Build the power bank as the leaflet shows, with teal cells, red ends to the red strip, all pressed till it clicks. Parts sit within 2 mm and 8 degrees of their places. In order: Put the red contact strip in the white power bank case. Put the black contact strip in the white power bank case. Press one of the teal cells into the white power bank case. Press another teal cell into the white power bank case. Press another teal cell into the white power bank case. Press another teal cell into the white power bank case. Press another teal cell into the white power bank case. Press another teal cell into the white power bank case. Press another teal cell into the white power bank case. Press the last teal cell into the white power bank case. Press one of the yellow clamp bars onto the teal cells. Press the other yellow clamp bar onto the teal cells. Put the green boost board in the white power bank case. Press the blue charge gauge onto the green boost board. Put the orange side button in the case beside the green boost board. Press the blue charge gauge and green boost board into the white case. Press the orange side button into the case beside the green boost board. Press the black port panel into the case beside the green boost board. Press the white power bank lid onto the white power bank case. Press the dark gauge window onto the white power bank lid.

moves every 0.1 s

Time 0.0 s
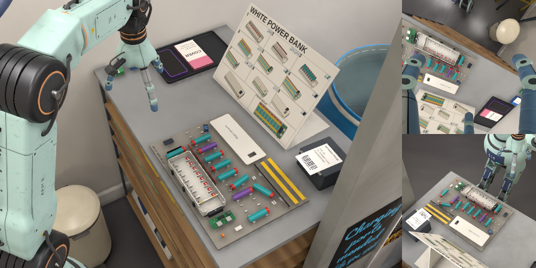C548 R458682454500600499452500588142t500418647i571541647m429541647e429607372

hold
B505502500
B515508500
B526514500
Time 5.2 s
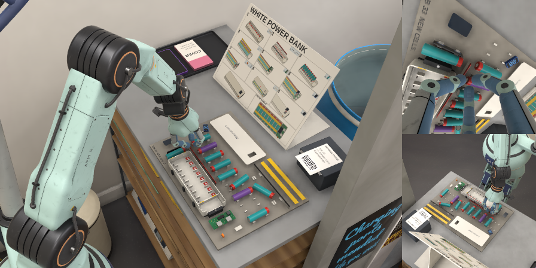C548 R488750465520597512584476550012t500486646i512507646m488507647e452623406

R500506500
hold
hold
hold
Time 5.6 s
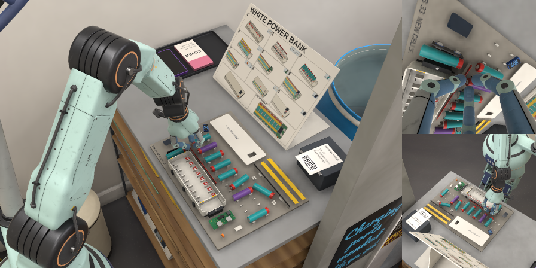C548 R488751466521597512584476549012t500486646i512507646m488507647e452623407

R500506500
R500512500500500501500
R501514500
R501511500
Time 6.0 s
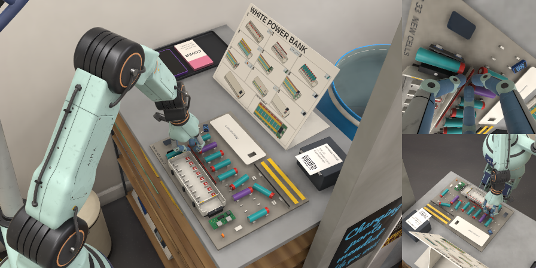C548 R488756466520597512584477549011t500486646i512507646m489507646e454625409

R500506500
hold
Rm497501501
R500500500
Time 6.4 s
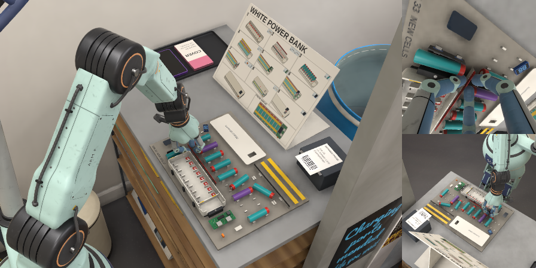C548 R488757465520597512584476549011t500486646i512507646m488507646e454626410

hold
Rt500504500i496498500m504498500
hold
Rt500505500i496497500
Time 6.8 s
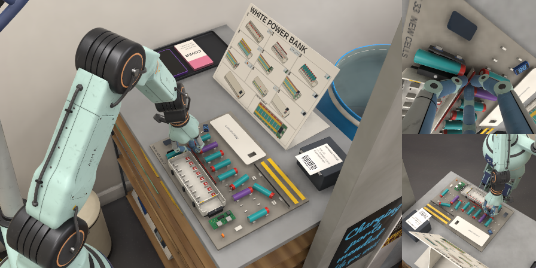C548 R488757465520597512584477549005t500489647i509506647m491506647e454626410

Rt500505500i496497500m504497500
Rt500499500i496497500m504497500
Rt500502499i497498499m502498499
Rt500507496i493495495m507496495
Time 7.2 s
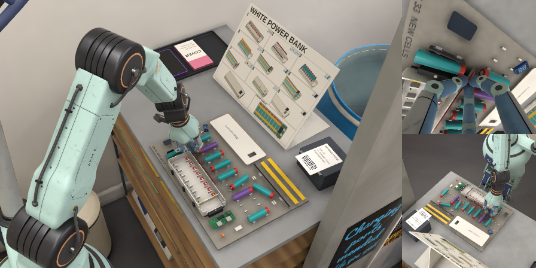C548 R488757465520597512584477549002t500489647i507504647m493504647e454626410

Rt500512494i488493491m512493491
Rt500512493i486492490m513492490
R500498500t500512494m513492491
R500495500
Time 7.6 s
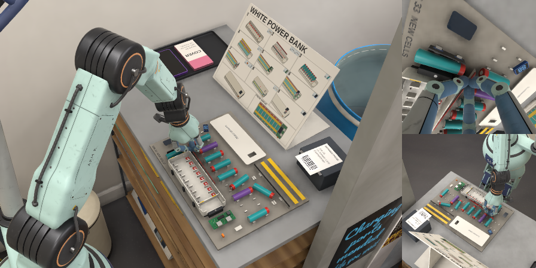C548 R488756465520597512584477549000t500491646i505504646m494504645e454626410

R500487500
R500478499
R500470496501500502500
R500467491501500505500
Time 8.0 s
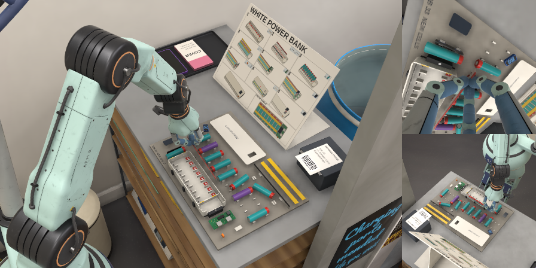C548 R488746464518597513584478549000t500491646i505504646m494504645e452621404

R501478483501500508500
R502493478502500511500
R502500481502500510500
R501500487501500507500
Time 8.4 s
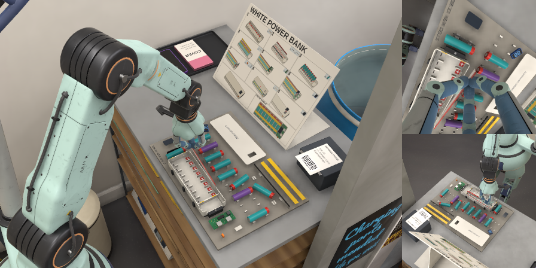C548 R488742456505599515587488549000t500491646i505504646m494504645e453617396

R500500494
R500500498
hold
hold
R500506499499499500500
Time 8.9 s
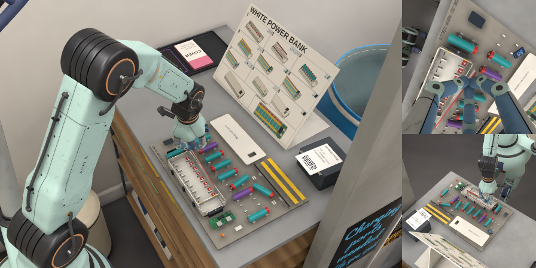C548 R488742455503599515587490549000t500491646i505504646m494504645e453617395

R499511499498499500500
R500509500498498500500
R501504501499496500500
R502501500500496500500
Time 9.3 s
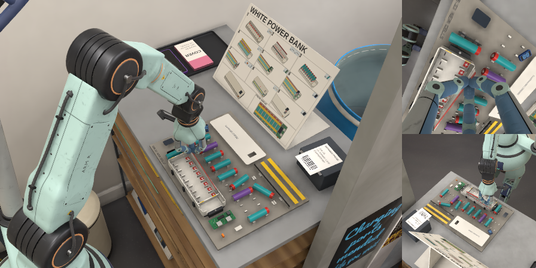C548 R488745455503599513585491552000t500491646i505504646m494504645e454619398

R501502500
R501505500
R500508500
R500508500
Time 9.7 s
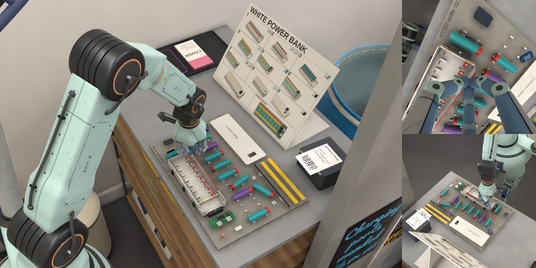C548 R488747455503599513584491553000t500491646i505504646m494504645e455620399

R500507500
R501505499500501500500
R502502498
R502500498500501500500
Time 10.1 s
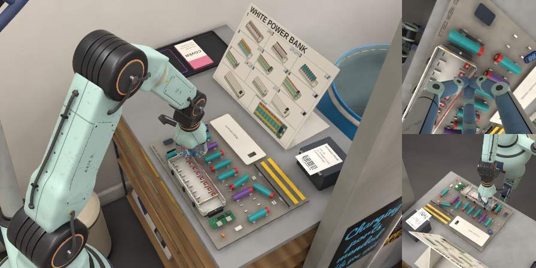C548 R489750455503599513584491553000t500491646i505504646m494504645e456621400

R502500498500501500500
R501502499499501499500
R500504500497501498500
R500505500496500498500
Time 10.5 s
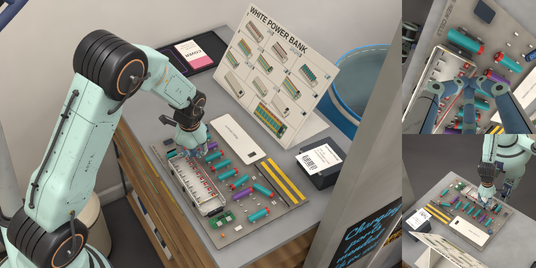C548 R489750455504599512585490552000t500492646i505504646m494504645e456621400

R500506500496500498500
R500504500498501498500
R501501500499502499500
hold
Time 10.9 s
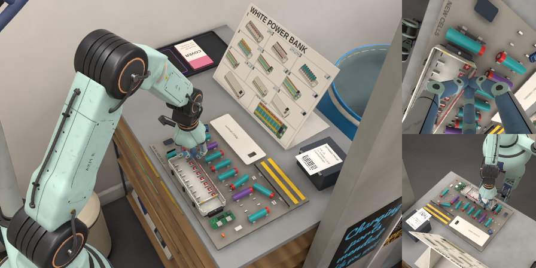C548 R489752455507599508586490551000t500491646i505504646m494504645e456622402

hold
hold
Rt500506497i493496496m506496496
Rt500499500i499500500m501500500
Rt500498500i502501500m498501500
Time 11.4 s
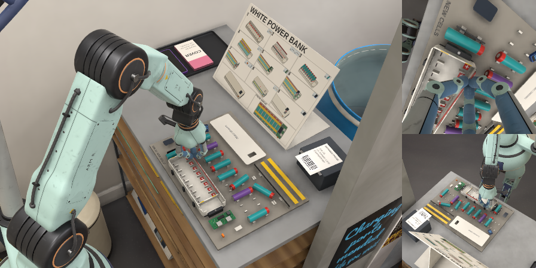C548 R489751455507599508586490550000t500490647i506504646m494504646e456622402

Rt500496500i504502500m496502500
Rt500496499i505503500m495503500
Rt500496500i505503501m495503501
Rt500498500i505503501m494503502
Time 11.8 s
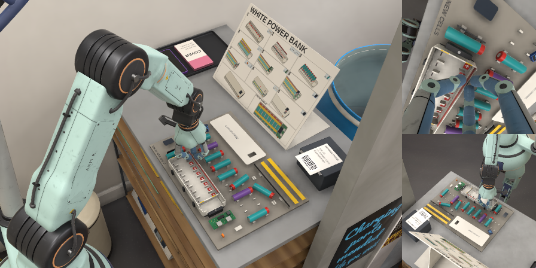C548 R489752455507599508586490550009t500485646i510506646m491506645e456622402

Ri505502501
R500499500m495502502
R500497500i501500500m494503502
R500494500i499500500m498501501
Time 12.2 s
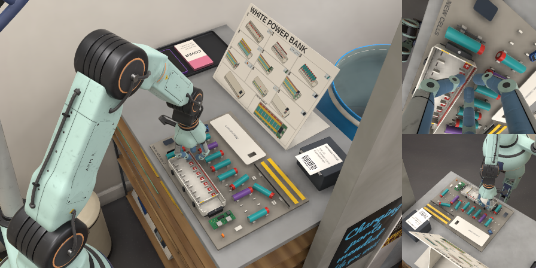C548 R489751455507599508586490550016t500485647i514508647m486508647e456622402

R500491500m501500500
R500493500m502499500
hold
hold
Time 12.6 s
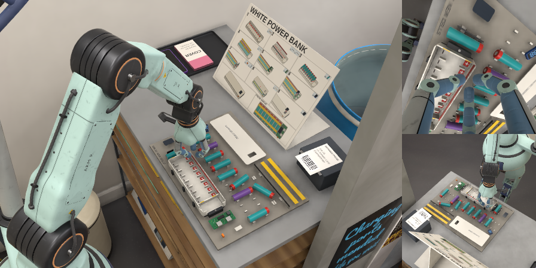C548 R489748455507599508586490550015t500485647i513508647m486508647e455621401

hold
R511497497500500501500t500499500i501500500
R523495494499500501500
R535497492498500501500
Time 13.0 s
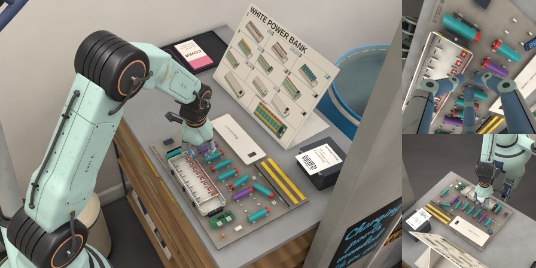C548 R496747453505600507586492551016t500484647i514508647m487508647e457621400

R545500490498500501500
R549500488498500502500
R550500487498500502500
R551500487498500501500
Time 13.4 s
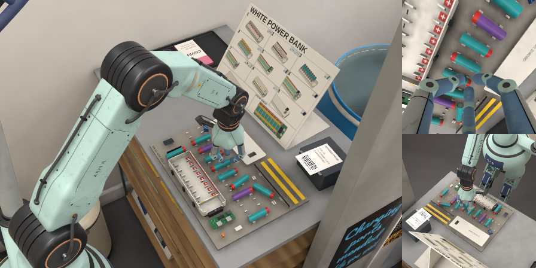C548 R517747448502600504586496551016t500484647i514508647m487508647e467627400

R550500488498500501500
R550500488497500501500
R546502489497500501500
R535508492
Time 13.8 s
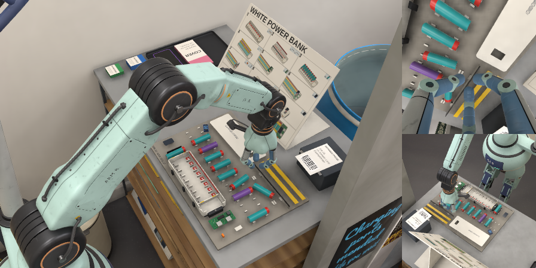C548 R538748444500600500586500551016t500484647i514508647m487508647e478637400

R521512495
R509508498
R502502499
hold
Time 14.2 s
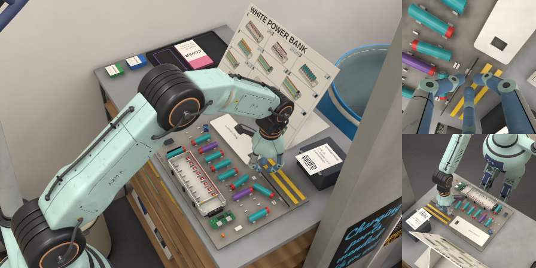C548 R542751443500600500586500551016t500484647i514508647m487508647e482641400

R500500500
R500501500
R500507500499500500500
R500513501
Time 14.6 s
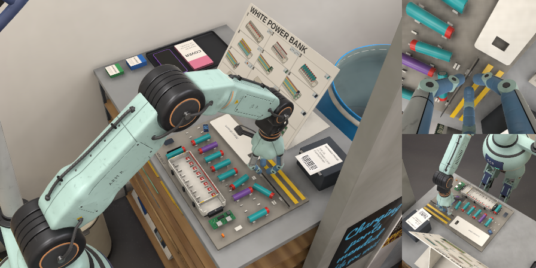C548 R542753443500600499586500551016t500484647i514508647m487508647e482641400

R500515501
R500512500
R499507500
hold
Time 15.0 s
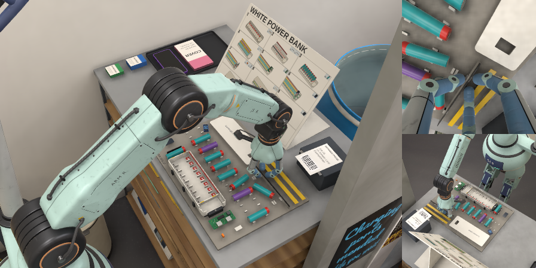C548 R541757443500600499586500551016t500484647i514508647m487508647e484644402

R500500500
hold
Rt500505500i496498500m505497500
hold
Rt500505500i495497500m505497499
Rt500505500i495497500m506497499
